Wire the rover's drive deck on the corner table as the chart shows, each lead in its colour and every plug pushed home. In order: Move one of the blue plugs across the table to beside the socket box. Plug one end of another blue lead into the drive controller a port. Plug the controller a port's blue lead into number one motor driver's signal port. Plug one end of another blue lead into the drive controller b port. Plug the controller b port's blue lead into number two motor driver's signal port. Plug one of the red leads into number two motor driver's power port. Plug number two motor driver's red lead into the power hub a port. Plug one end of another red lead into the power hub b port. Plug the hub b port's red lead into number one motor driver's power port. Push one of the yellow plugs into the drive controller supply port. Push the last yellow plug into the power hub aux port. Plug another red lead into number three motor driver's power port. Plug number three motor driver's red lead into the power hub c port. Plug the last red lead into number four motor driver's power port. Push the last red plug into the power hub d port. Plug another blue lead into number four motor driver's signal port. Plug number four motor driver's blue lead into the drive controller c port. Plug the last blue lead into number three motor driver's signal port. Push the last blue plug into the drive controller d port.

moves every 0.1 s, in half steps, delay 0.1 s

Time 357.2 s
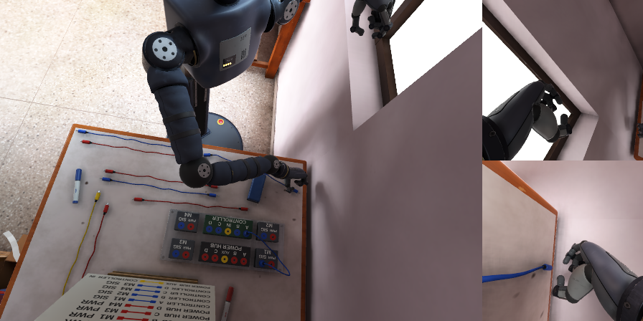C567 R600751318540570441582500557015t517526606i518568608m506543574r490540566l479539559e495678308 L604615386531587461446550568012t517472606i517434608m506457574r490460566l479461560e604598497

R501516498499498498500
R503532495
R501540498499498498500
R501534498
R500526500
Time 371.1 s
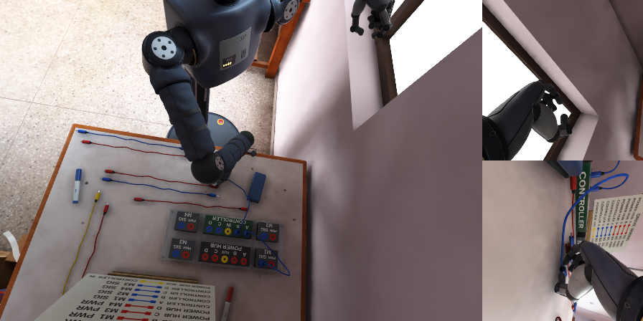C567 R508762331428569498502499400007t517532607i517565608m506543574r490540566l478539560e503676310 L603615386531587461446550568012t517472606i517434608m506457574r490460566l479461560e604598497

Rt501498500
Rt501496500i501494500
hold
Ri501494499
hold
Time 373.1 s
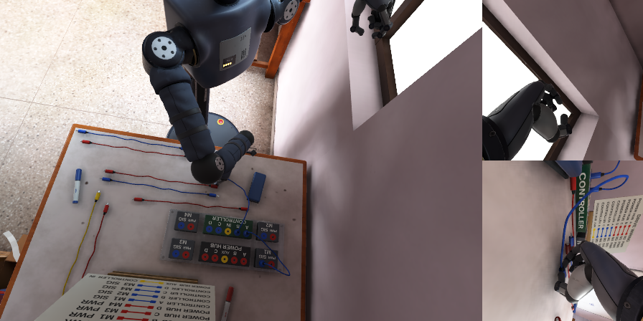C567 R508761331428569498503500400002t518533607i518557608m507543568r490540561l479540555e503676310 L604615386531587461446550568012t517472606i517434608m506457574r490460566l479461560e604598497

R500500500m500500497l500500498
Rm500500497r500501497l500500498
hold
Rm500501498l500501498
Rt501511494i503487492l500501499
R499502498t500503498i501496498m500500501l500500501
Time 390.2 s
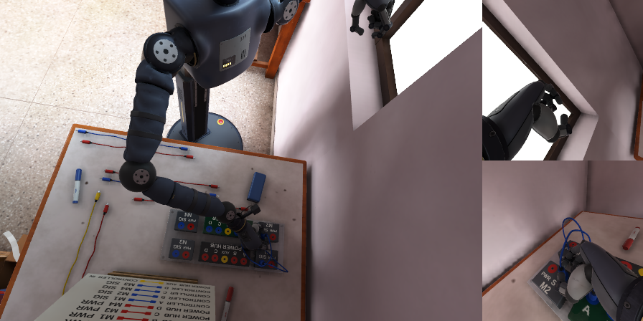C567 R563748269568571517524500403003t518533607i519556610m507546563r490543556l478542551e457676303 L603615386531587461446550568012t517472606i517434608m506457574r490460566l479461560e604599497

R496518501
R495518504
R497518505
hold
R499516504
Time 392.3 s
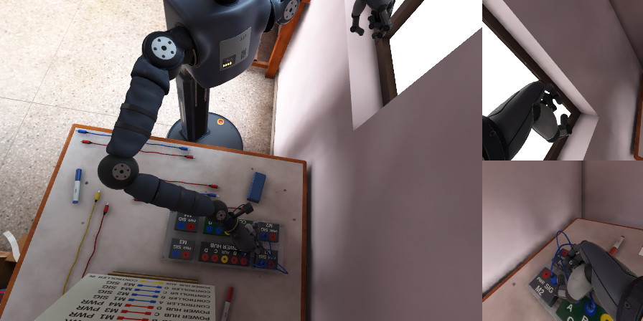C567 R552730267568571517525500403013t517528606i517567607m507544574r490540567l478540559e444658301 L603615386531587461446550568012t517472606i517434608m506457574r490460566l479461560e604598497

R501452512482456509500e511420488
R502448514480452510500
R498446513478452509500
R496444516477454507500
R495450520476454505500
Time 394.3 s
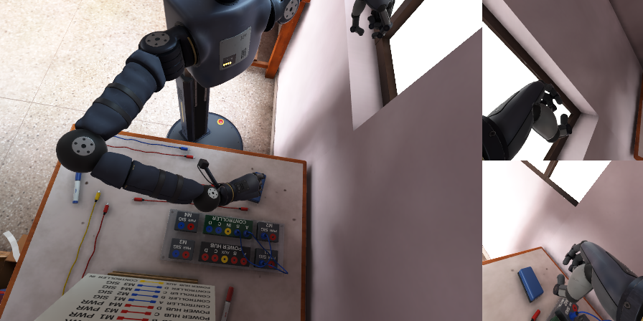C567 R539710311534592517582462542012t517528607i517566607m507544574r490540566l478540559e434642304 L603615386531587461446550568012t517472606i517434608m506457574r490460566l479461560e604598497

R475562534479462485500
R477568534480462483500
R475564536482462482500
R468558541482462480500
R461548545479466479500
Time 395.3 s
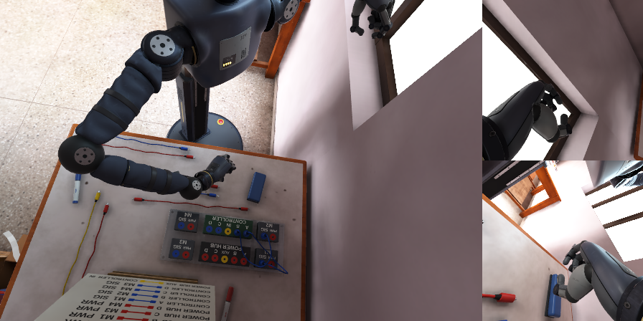C567 R521738329558582502529477593012t517528607i517566607m507544574r490540566l478540559e426657310 L603615386531587461446550568012t517472606i517434608m506457574r490460566l479461560e604598497

R463558467467486480500
R469552465472488481500
R478540473479490485500
R484526482487492491500
R493512492493496496500
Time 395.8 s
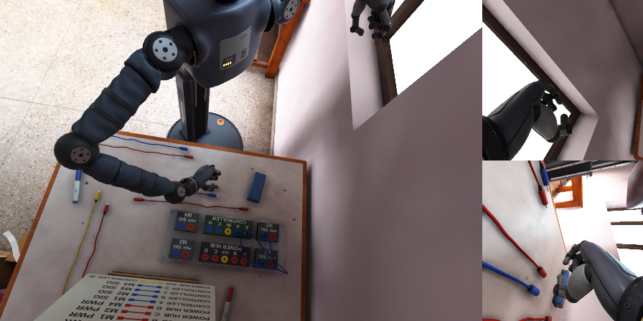C567 R513750321570571491516497599012t517528607i517566607m507544574r490540566l478540559e423660312 L603615386531587461446550568012t517472606i517434608m506457574r490460566l479461560e604598497

R499504498
hold
hold
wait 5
R504516499
R507530496
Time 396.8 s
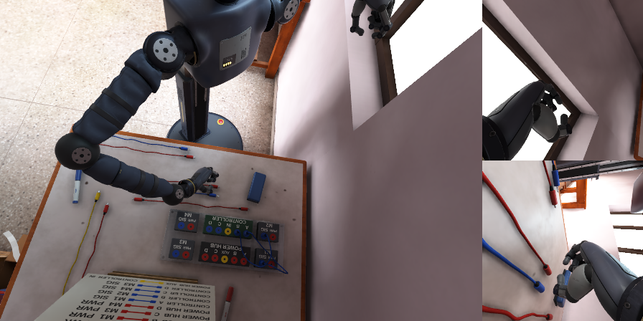C567 R513752320571569490514500599012t517528607i517566607m507544574r490540566l478540559e423661312 L603615386531587461446550568012t517472606i517434608m506457574r490460566l479461560e604598497

R505536496500498500500
R504532499e520516490
R501526502
R500518500
R500514500
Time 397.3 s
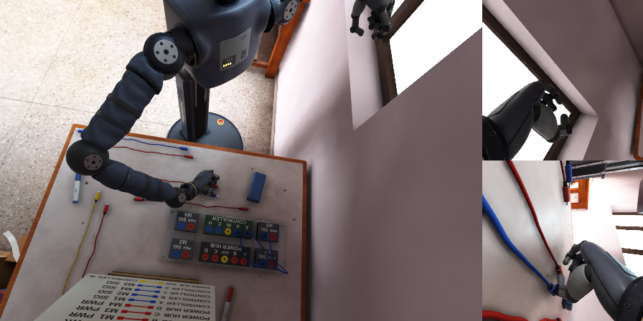C567 R514760320572569491513500599012t517528606i517566607m507544574r490540566l478540559e428666310 L604615386531587461446550568012t517472606i517434608m506457574r490460566l479461560e604598497

R499514498
R501512498t504500500
Rt506500500
hold
Rt508499501
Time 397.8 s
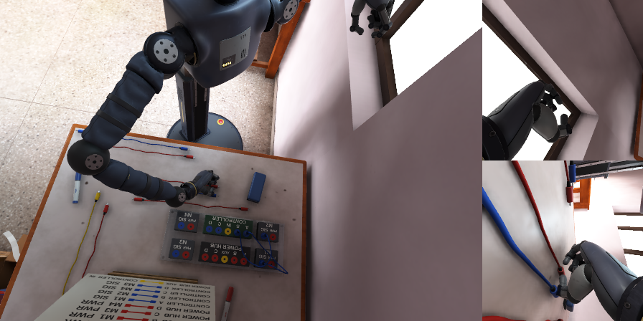C567 R514761320571569489514501599011t513529606i517566607m507544574r490540566l478540559e428666310 L603615386531587461446550568012t517472606i517434608m506457574r490460566l479461560e604598497

Rt506503501i500496501
R499508498t504504501
R499506498i501495500
Rt504504500i501494500
Ri501494500
Ri500495500
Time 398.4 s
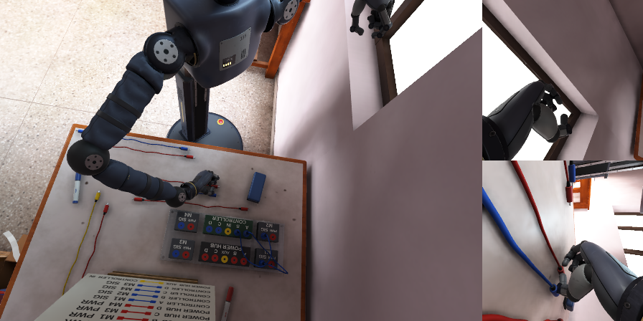C567 R514761320571569490514501599003t514533606i518559608m507544574r490540566l478540559e428666310 L603615386531587461446550568012t517472606i517434608m506457574r490460566l479461560e604598497

Rt503497500i500499499
Rt504504497i501494496m500500499r500500498
Rt504512493i502488492m500500497r500500497l501500498
Rt505517491i503484490
Rm500500497r500500497l501500497
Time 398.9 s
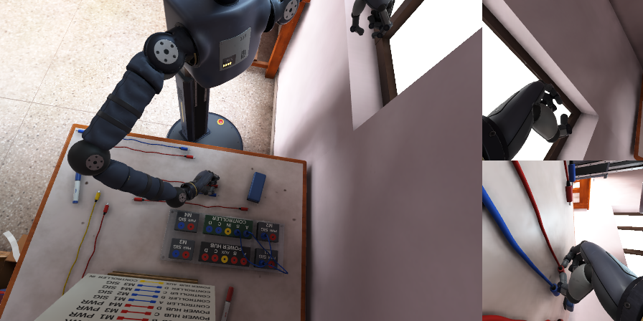C567 R514761320572569490513500599002t515534605i522557608m507544572r490540564l479540558e428666310 L603615386531587461446550568012t517472606i517434608m506457574r490460566l479461560e604598497

Rt504517491i499482489m500500497r500500497
Rt505517490m500500497l500500498
Rm500500497r500500497l500500498
hold
R499504498t503509495i501490495r500500499
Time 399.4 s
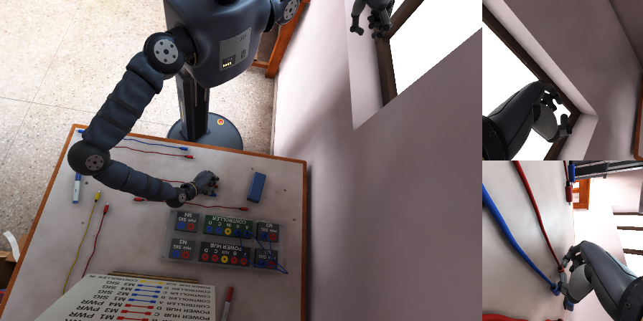C567 R514761320571569490513500599002t515534607i519557608m507544568r490540560l479540555e428666310 L603615386531587461446550568012t517472606i517434608m506457574r490460566l479461560e604598497

R500502500t499500500i500499500m500500501r500500502l500500501
R500500500t500498500i500501500r500500502
Rt500496501i500503500
Rt500495501i500505500m500500501
R502498499t501492500i499510500m500500502r500500501l501500501
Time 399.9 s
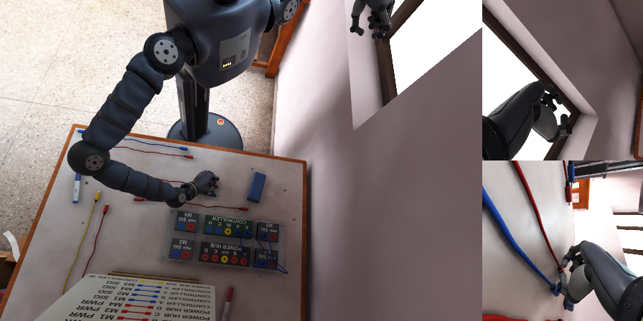C567 R514760320571569490513500599005t514531607i519559609m507544568r490540561l478540555e428666310 L603615386531587461446550568012t517472606i517434608m506457574r490460566l479461560e604598497

R502490499t502491500i498508499m500500504r500500502l500500502
R500480500t503492500m500500504r500501503l501499502
R500470500t503497499m500500503r500500502l500499502
R500460500t502503499m500500502r500500502l500500502
R500460500r500500502l500500502
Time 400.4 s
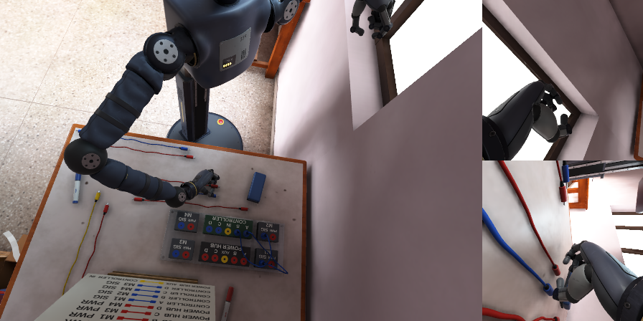C567 R514757320571569490514500599019t516521607i517568608m507544573r490540564l479539558e426664310 L604615386531587461446550568012t517472606i517434608m506457574r490460566l479461560e604598497

R500466500
R500478500
hold
hold
hold
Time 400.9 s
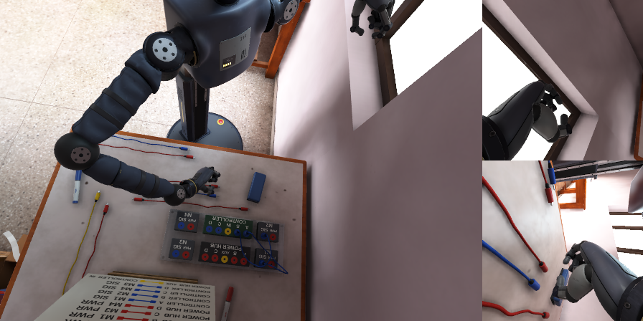C567 R514749319571569490514500599016t517525606i517568608m507544574r490540566l479539560e423660312 L603615386531587461446550568012t517472606i517434608m506457574r490460566l479461560e604598497

R501506502500508500500i500499500
R502514501500520500500t500504499i501495498m500500499r500500498l500500499
R502524501499532498500t499500500i500499500m499500500r499500500l501500500
R502532501499538498500t500505499i501494498m500500499r500500498l500500498
R501538502500528500500t500500501i499501501m500500501r500500501l500500501
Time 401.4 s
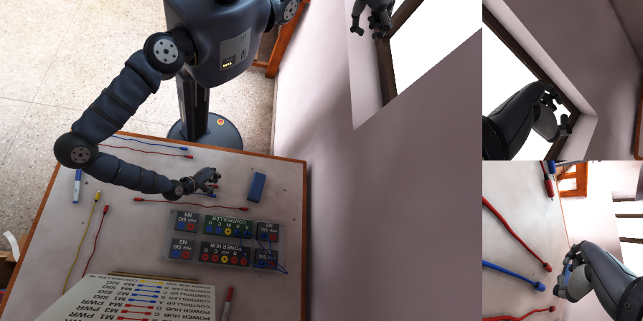C567 R515754319568569476534500594012t517527606i518565607m506544573r490540565l479539559e421663313 L603615386531587461446550568012t517472606i517434608m506457574r490460566l479461560e604598497

R498538501500516500500t500502500i500497500m500499500r500501500l500500499
R500530500t500499501i499503502m500500501r500500501l500500501
R500520500
R500514500
R499512498
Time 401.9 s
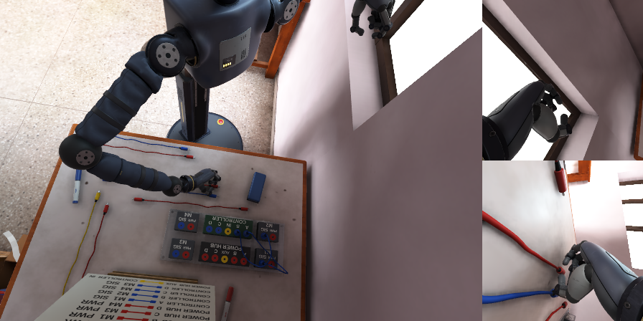C567 R514761319567569471540500592011t515529606i517566608m506543574r490540566l478539559e422667314 L603615386531587461446550568012t517472606i517434608m506457574r490460566l479461560e604598497

R501510498t503499500i500500499
hold
hold
hold
Ri500500501
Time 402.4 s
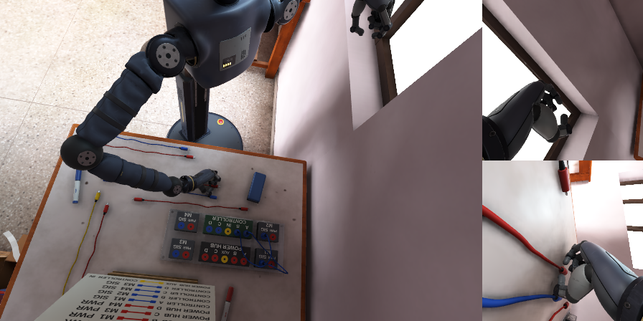C567 R515762319567569471540500592012t517528606i517566607m506544574r490540566l478539559e422668314 L603615386531587461446550568012t517472606i517434608m506457574r490460566l479461560e604598497

Rt501504501i501496501
R500504500
R499506498i501495500
Rt500503500i500495500
Ri500495500
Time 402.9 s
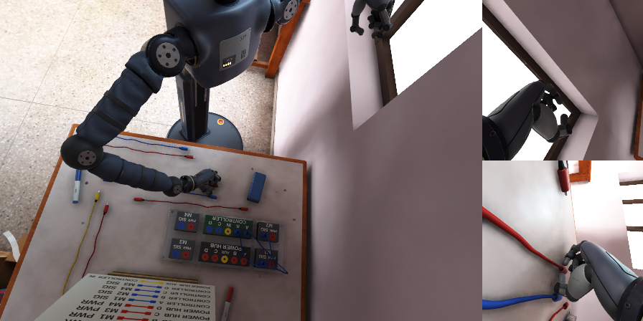C567 R515762319567569471540499592006t517532606i518562608m506544574r490540566l478539559e422668314 L603615386531587461446550568012t517472606i517434608m506457574r490460566l479461560e604598497

Rt501502500i501495500
Rt501502500
Rt501501499i500497499
Rt501508495i501491495m500500498r500500498l501500498
Rt502514492i503485491m500500497r500500497
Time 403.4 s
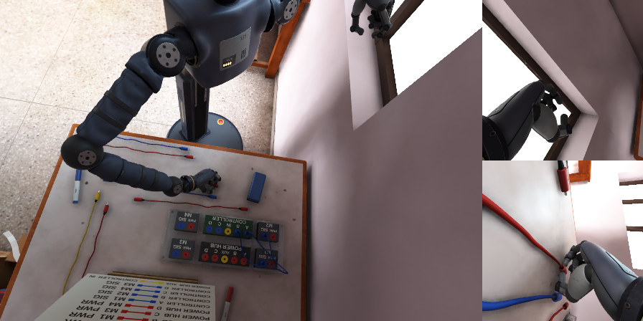C567 R515762319567569471540499592004t517533606i518560607m506544574r490540566l478539559e422668314 L604615386531587461446550568012t517472606i517434608m506457574r490460566l479461560e604598497

Rt502515492i503484491m500500497l501501497
Rt502516493i503483491m500500497r500500497
Rt502515492m500500497r500500497l501500497
Rt502516492m500500497l500500498
Ri502483489m500500497r500500497l500500498
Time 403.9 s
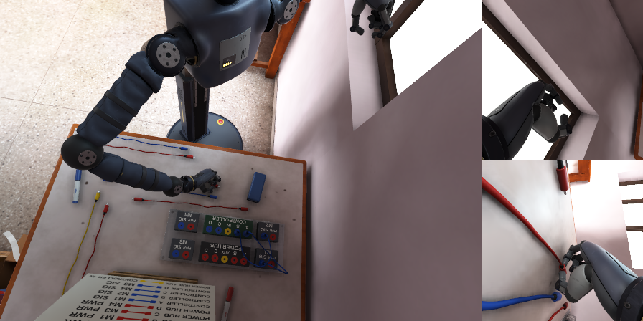C567 R515761319567569471540499592002t518535605i520560608m507544569r490540561l479540555e423668314 L604615386531587461446550567012t517472606i517434608m506457574r490460566l479461560e604598497

R495504497m500500497l500500498
R495490497
R502472499499502502500i503482489m500500497r500501498l500501498
R514454504500506500500t501513493i502485491m500500497l500501498
R530438510500516500500t501508496i502489494r500501498
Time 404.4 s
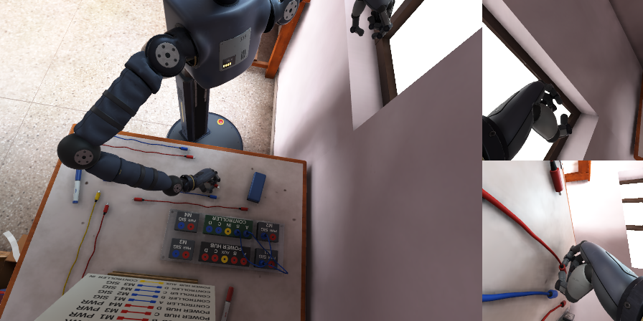C567 R516756319566569470542500591001t518535606i520559608m507544564r490541558l479540552e421665314 L603615386531587461446550568012t517472606i517434608m506457574r490460566l479461560e604598497

R554420520500528500500t500506497i500491495m500501498l500501499
R572406525500538500500i498492495r499501499l500501499
R581404527499542498500t501506497e529484477
R586408525499544498500e547504470
R590416524500544500500t501508496r500502499e574522462
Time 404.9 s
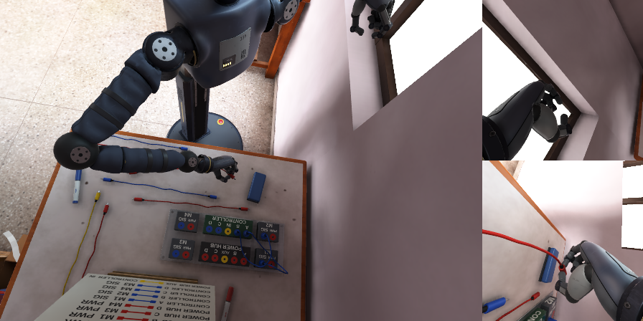C567 R534733324552569450570499572003t518534606i518559608m507545562r490542556l478542551e426660310 L603615386531587461446550568012t517472606i517434608m506457574r490460566l479461560e604598497

R595422525500544500500
R601428525500544500500t501510495i502490494
R605434524500544500500t501512494i502488492
R609436524500544500500t501513493i503486491e687526477
R610438520500544500500t501515492i503485490e691514497
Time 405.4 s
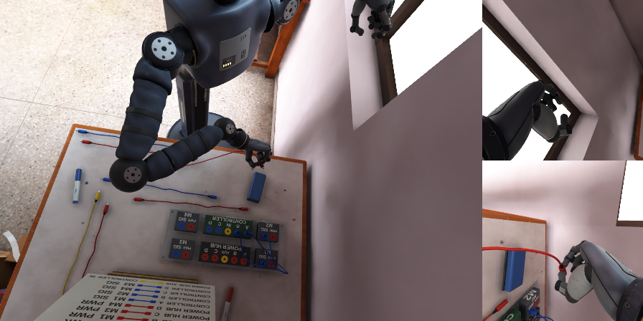C567 R556716330531570436590499543003t518534606i518559608m507545562r490543556l478542551e454667301 L603615386531587461446550568012t517472606i517434608m506457574r490460566l479461560e604598497

R612440511500548500500t502517491i504483489e684508517
R600448494504552501500t502515492i503485490e654500528
R577464463513552500500t502517491i503483489e599496525
R547484432523548500500e539500514
R518502411535542498500t501515492i503485490e487506498
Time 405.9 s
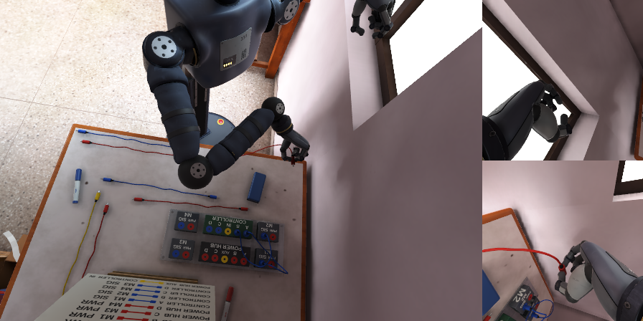C567 R581704325497576436600500495003t518534606i518559608m507545562r490543556l478542551e496668304 L604615386531587461446550567012t517472606i517434608m506457574r490460566l479461560e604598497

R501514402542536494500t502517490i504483488e457510489
R492518402545532489500t501516491i503484489e444512487
R492518409544530487500t501512493i502487491
R491518413544528485500
R490520415544528481500t500507496i500491494m500501500l500501500
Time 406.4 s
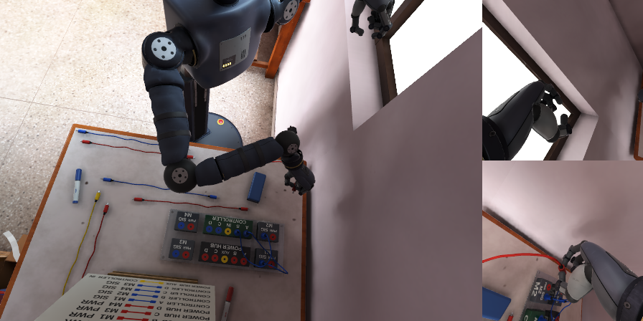C567 R580709301490596474594500465002t518534606i520558608m507545562r490543556l478542551e484672302 L603615386531587461446550568012t517472606i517434608m506457574r490460566l479461560e604598497

R484522415544530479500t501506497i500492495
R480522416541530478500
R478520417540530474500
R478522423540528472500t500507497
R477528430537528470500
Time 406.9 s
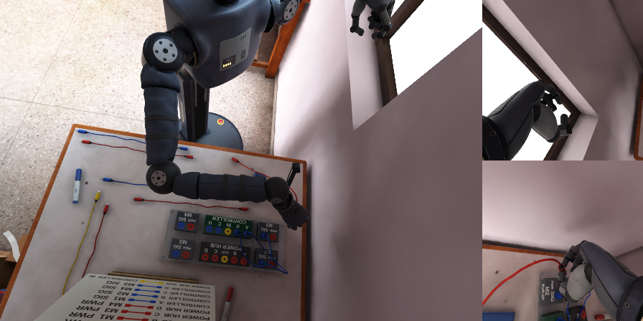C567 R576714283507599510582500443003t518534606i519558608m507546562r490543556l478542551e474676302 L603615386531587461446550568012t517472606i517434608m506457574r490460566l479461560e604598497

R480538439537530469500
R484552451534530467500
R487560462530528468500e473540520
R489562476527526469500t501509496i501491494e477538521
R492556486521522473500t501507497i501492495
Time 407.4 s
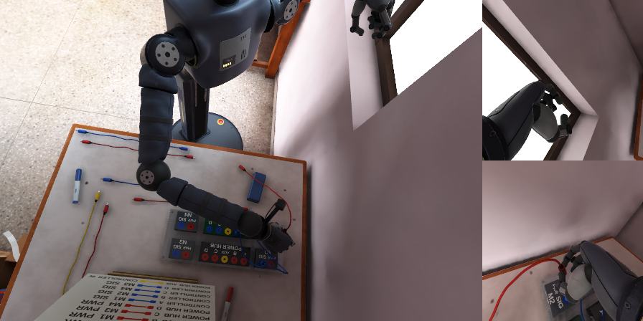C567 R573727270543583535563500422003t518534606i519558608m507546562r490543556l478542551e464687307 L603615386531587461446550568012t517472606i517434608m506457574r490460566l479461560e604598497

R496552495515516479500t501509496i501491494
R499544498511514482500t500507497i501492495
R500540500509510487500t501509496
R500536500505506490500i502491496
R501532502503504495500t501511495i502490495
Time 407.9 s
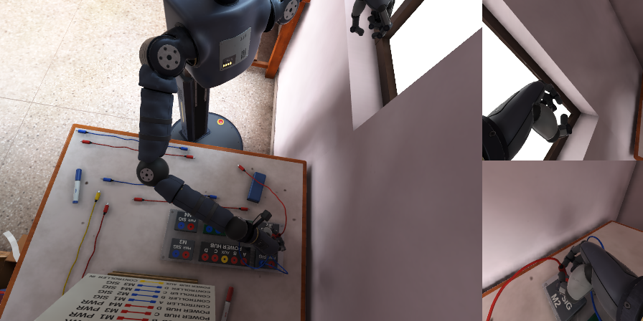C567 R573739269559572537554500416003t518534606i518558608m507546562r490544556l478542551e463695312 L603615386531587461446550568012t517472606i517434608m506457574r490460566l479461560e604598497

R501526502t501513494i502488494
R501520502t501515493i502486492
R501514502t501512494i502489493
R500508500t501509496i502491495
hold
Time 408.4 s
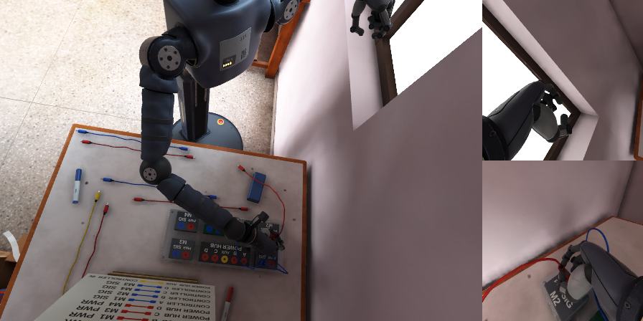C567 R573743269560571537553500415003t517535607i518559609m507546562r490544555l478542551e464697314 L604615386531587461446550568012t517472606i517434608m506457574r490460566l479461560e604598497

Ri502490495
hold
hold
hold
hold
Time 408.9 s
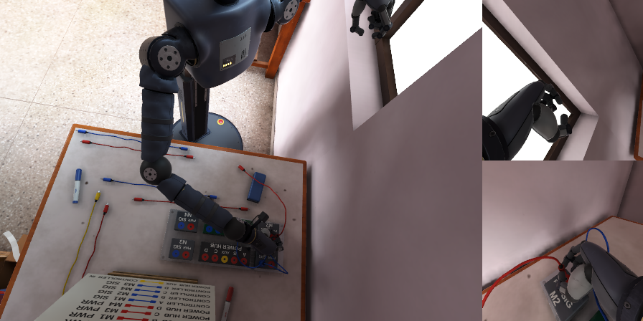C567 R573743269560571537553500415003t517534607i518559609m507546562r490544555l478542551e464697314 L603615386531587461446550568012t517472606i517434608m506457574r490460566l479461560e604598497

R498510501
R496520501
R496524501
R500518500
R500512500
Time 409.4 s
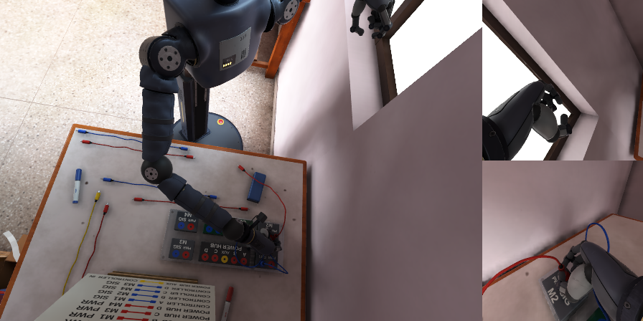C567 R572747269559571537553500415003t517534607i518559609m507546562r490544555l478542551e465698315 L603615386531587461446550568012t517472606i517434608m506457574r490460566l479461560e604598497

hold
Rt501510495i502489494
Rt501512494i502488493
Rt502515492i503485491l501499500
R498504501t502517490i504484489
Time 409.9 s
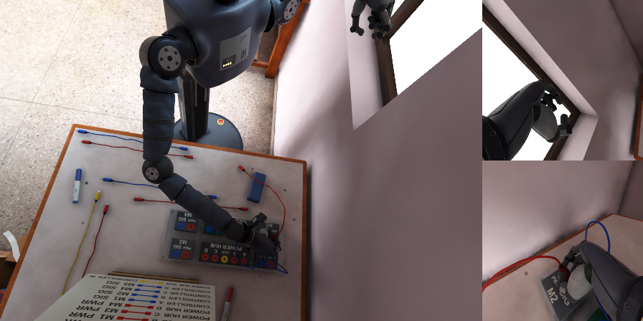C567 R572748269560571537553500415003t517534607i518559609m507546562r490544555l478542550e465699315 L604615386531587461446550568012t517472606i517434608m506457574r490460566l479461560e604598497

R496506501t502518489i504482488
R496510501t502519488
R496512501
R496514499
R498514499
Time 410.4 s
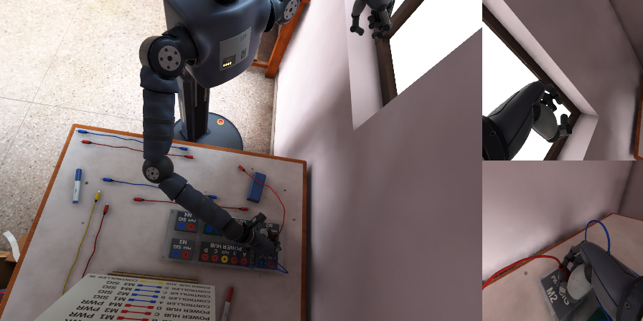C567 R572748269560571537553499415003t518535607i518559609m507546562r490544555l478542550e466699315 L603615386531587461446550568012t517472606i517434608m506457574r490460566l479461560e604598497

R496514499
R494514500
R494516502
R495514506
R499514504
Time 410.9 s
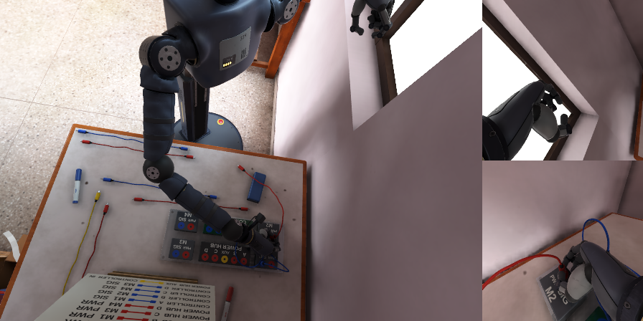C567 R572749268560571536553499415003t518535606i518559609m507546562r490544555l478542550e465699316 L603615386531587461446550568012t517472606i517434608m506457574r490460566l479461560e604598497

R501514504
R499514502
hold
hold
R497508503
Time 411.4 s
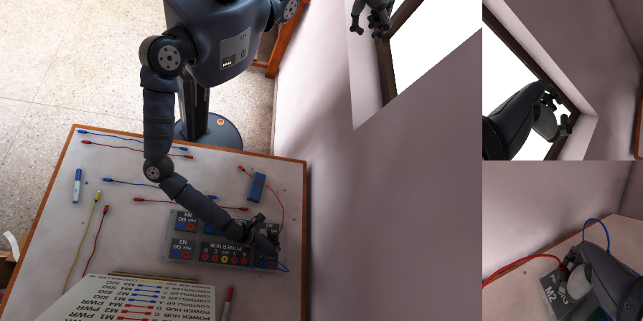C567 R572749268560571536553499415003t519535606i518559609m507546562r490544555l478542550e466699316 L603615386531587461446550568012t517472606i517434608m506457574r490460566l479461560e604598497

R497504503
R496506501
R496508501
R498510501
R500510500
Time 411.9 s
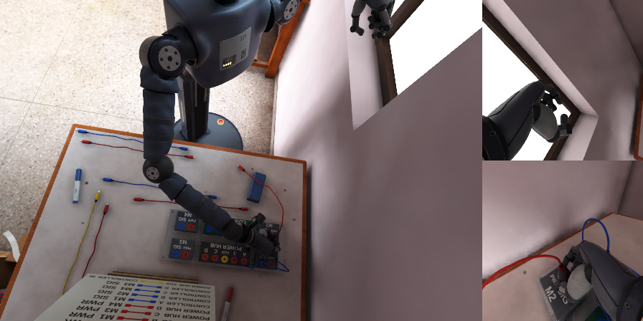C567 R572749268560571537553499415003t518535606i518559609m507546562r490544555l478542550e466699316 L603615386531587461446550568012t517472606i517434608m506457574r490460566l479461560e604598497

R501512502
R501512504
R497512505
R495512506
R495514504
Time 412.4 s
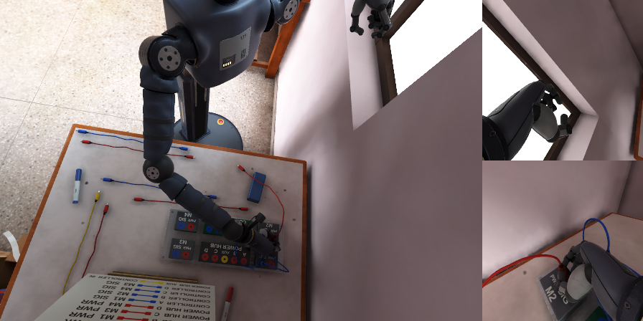C567 R572749268560571536553499415003t518535606i518559609m507546562r490544555l478542550e465699316 L603615386531587461446550568012t517472606i517434608m506457574r490460566l479461560e604598497

R496514501
hold
R499514502
hold
hold
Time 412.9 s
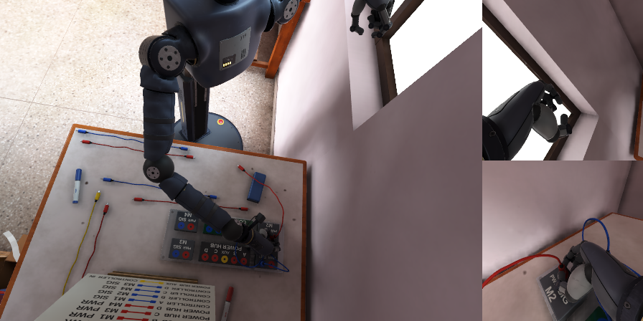C567 R572749268560571536553499415003t519535606i518559609m507546562r490543555l478542550e466700316 L603615386531587461446550568012t517472606i517434608m506457574r490460566l479461560e604598497

hold
R499510502t502518489m500499501
R501506502500500500500t500513493i502487492m500498503r500498502l500500502
R501504502t499503498i500498497m500499506r500498504l501499503
R498502501t499496501i500505499m500500508r500498509l500499506
Rt499494501i500506499m499501508r500499506l500498505
R500500500500500500500t499493502i499506500m499499506r500499505l500499505
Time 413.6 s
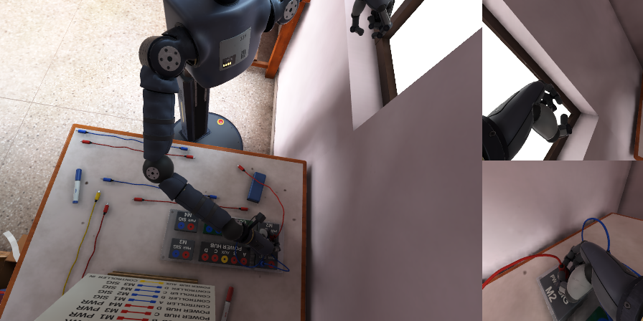C567 R572749268560571536553499415003t518534606i518560608m507545567r490541560l479540553e465700316 L603615386531587461446550568012t517472606i517434608m506457574r490460566l479461560e604598497

R501498502496500507500t500497500i500502500m499499508r500500504l500499504
R501496502492500515500t500500499m500500506l500500504
R501496502489500520500i500499500m500500506r500500502l500500505
R502494501489500520500m500499505l501500501e504480484
R501492502489500518500
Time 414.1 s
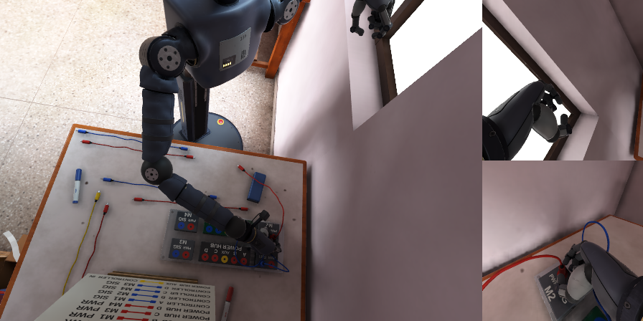C567 R572748268551580531553500415010t518529606i518565608m506544576r490540566l478539561e465696313 L603615386531587461446550568012t517472606i517434608m506457574r490460566l479461560e604598497

R500492500490500515500m500499502l500500498
R501496502495500510500l500500499
R502498501m500500499
hold
Rm500500498
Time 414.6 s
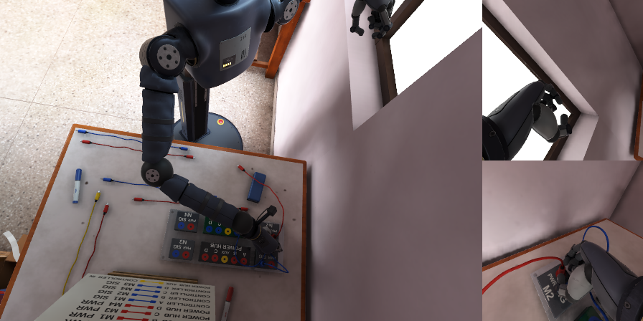C567 R571748268544586527553500415009t518530606i518565608m506543577r490540566l479539560e466694312 L603615386531587461446550568012t517472606i517434608m506457574r490460566l479461560e604598497

Rm500499499
hold
Rm501500499
R501500502
hold
Rm500500499
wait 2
Rt500505500i500495500
R500502500
Ri501495500
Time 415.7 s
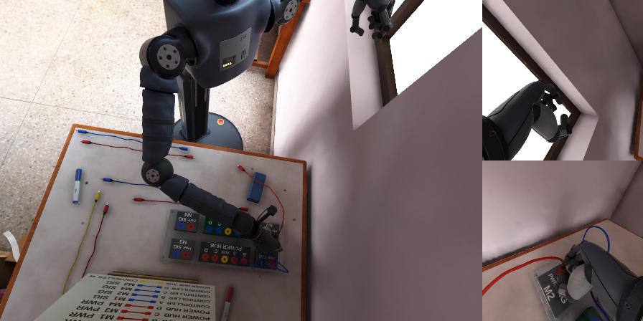C567 R571748268544586527553500415006t518532606i518562608m507544574r490540566l479539560e466694312 L603615386531587461446550568012t517472606i517434608m506457574r490460566l479461560e604598497

R501500502
Rt500497500i500499500
Rt501504497i501493497m500500498r500500498l500500498
Rt502512493i503486492m500500497r500500497
R500502500t502518490i504483489m500500497l501500497
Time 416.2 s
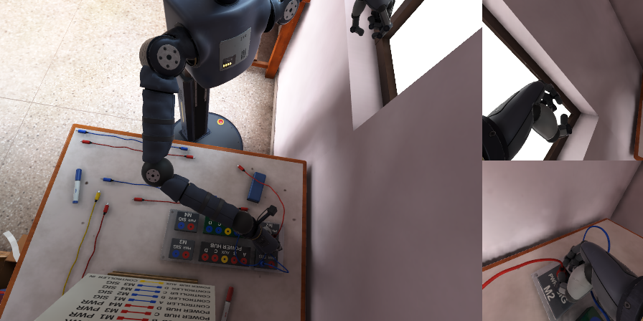C567 R571748268544586527553500415003t518534606i519559608m507544573r490540565l479539559e466694312 L604615386531587461446550568012t517472606i517434608m506457574r490460566l479461560e604598497

R501504502i502483489m500500497r500500497
R498506501m500500497r500500497l501501497
R498512501t503517490i503482489m500500497r500500497
R496516499501500502500m500500497r500500497l500500498
R496518499t502518490m500500497r500500497l500500498
